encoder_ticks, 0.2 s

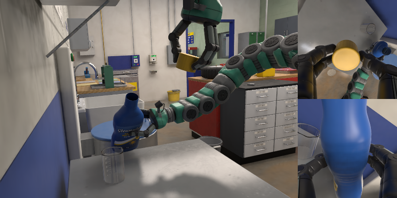R joints 1 13 34 25 94 12 -117, 818 -315 135, 94 31 -11, 33 -78 53, 56, tips 0 -37 145, 12 37 147, -12 35 146. L joints -14 10 -5 9 10 32 165, 643 -51 372, 28 -12 -95, 74 -60 30, 39, tips 0 28 144, 12 -29 146, -12 -29 146. Camera 737 493 384, 0 -98 -18, -100 0 -5
2056,2191,2439,2338,3119,2179,722,56,0,-37,145,12,37,147,-12,35,146,1894,2157,1986,2150,2167,2415,3925,39,0,28,144,12,-29,146,-12,-29,146

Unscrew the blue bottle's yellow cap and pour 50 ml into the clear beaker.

1985,2214,2397,2314,3283,2198,606,41,0,-1,132,12,7,139,-12,5,137,1894,2157,1986,2150,2167,2415,3924,25,0,-6,130,12,-2,137,-12,-1,137
